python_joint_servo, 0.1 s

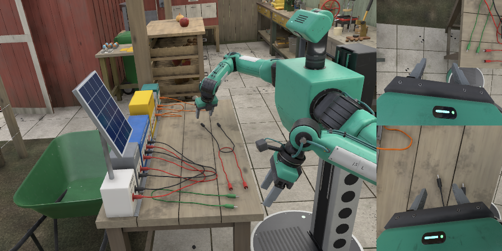R joints 84 71 -90 131 67 -105 136, 442 -394 919, 11 -42 -90, -97 -23 -1, 66. L joints 129 105 -108 135 90 -87 17, 397 448 1034, 41 -10 -91, -25 -97 0, 66. Torso joints 585. Base. Camera 661 1137 1610, -8 -90 -44, -99 12 -8
right.servo_j([1.466, 1.232, -1.570, 2.294, 1.167, -1.840, 2.367])
right.gripper.move(0.066)
left.servo_j([2.253, 1.826, -1.877, 2.353, 1.574, -1.520, 0.305])
left.gripper.move(0.066)
torso.move(0.585)
base.move(0.000, 0.000, 0.000)

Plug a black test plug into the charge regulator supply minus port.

right.servo_j([1.461, 1.234, -1.572, 2.293, 1.164, -1.835, 2.365])
